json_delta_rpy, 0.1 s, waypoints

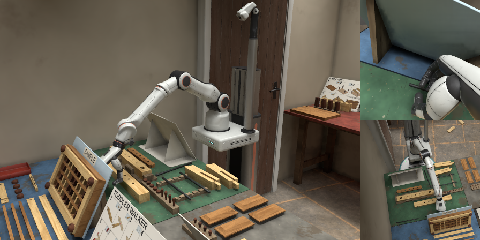R 849 175 821, -4 24 -97, 99 -15 -8, 5, tips 25 48 155, 25 86 157, 9 61 105, -14 57 94, -30 55 84. Base. Camera 1351 1583 1595, -52 -81 -29, -84 54 0

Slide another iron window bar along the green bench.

{"arm": {"position": {"x": 33.0, "y": 14.5, "z": -30.0}, "rotation": {"roll": 0.7, "pitch": -2.7, "yaw": 3.2}, "grip": 0.03, "thumb": {"thumb_x": 0.1, "thumb_y": 0.1, "thumb_z": 0.0}, "index": {"index_x": 0.2, "index_y": -0.4, "index_z": 0.1}, "middle": {"middle_x": -0.1, "middle_y": 0.2, "middle_z": 0.3}, "ring": {"ring_x": -0.1, "ring_y": 0.1, "ring_z": -0.4}, "little": {"little_x": 0.4, "little_y": 0.0, "little_z": -0.2}}, "base": {"forward": 0.2, "left": 0.2, "turn_left": 0.0}}
